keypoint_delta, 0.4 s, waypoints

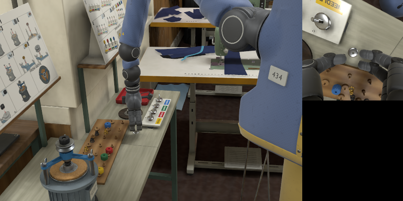R -107 906 1592, 0 100 1, 11 1 -99, 27, tips 0 -26 159, 15 24 160, -15 24 160. Base. Camera 936, -2 44 90, 100 4 0

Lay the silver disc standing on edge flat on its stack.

R501529499500499504501499496t500500500i500500500m500500500 B500500500
